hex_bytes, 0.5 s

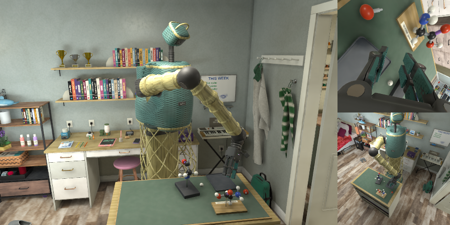R 330 659 1180, -32 82 -48, -65 -56 -52, 36. Camera 769, 0 25 97, 100 1 0

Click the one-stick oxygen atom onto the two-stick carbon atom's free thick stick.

A056FE81C8FA7BFC72ACA
